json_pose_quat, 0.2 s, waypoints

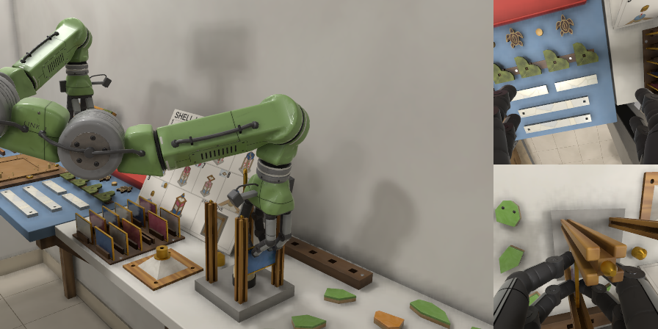R 544 -303 127, -4 18 -98, -20 96 19, 0, tips 18 -8 146, 18 8 146, -18 8 147, -18 -8 146. L 360 400 224, 0 0 -100, 0 -100 0, 126, tips 18 74 147, 18 -74 147, -18 -74 147, -18 74 147. Base. Camera 112 -1048 561, 45 84 -30, 88 -47 1
{"right": {"position": [0.544, -0.303, 0.127], "rotation": [0.011, 0.101, -0.990, -0.093], "gripper": 0.000, "thumb": [0.018, -0.008, 0.146], "index": [0.018, 0.008, 0.146], "middle": [-0.018, 0.008, 0.147], "ring": [-0.018, -0.008, 0.146]}, "left": {"position": [0.360, 0.400, 0.224], "rotation": [0.000, -1.000, 0.000, 0.001], "gripper": 0.126, "thumb": [0.018, 0.074, 0.147], "index": [0.018, -0.074, 0.147], "middle": [-0.018, -0.074, 0.147], "ring": [-0.018, 0.074, 0.147]}, "base": [0.000, 0.000, 0.000]}

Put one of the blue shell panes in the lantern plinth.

{"right": {"position": [0.544, -0.303, 0.096], "rotation": [0.007, 0.099, -0.989, -0.105], "thumb": [0.018, 0.001, 0.142], "index": [0.018, -0.005, 0.140], "middle": [-0.018, -0.005, 0.141], "ring": [-0.018, 0.004, 0.142]}}
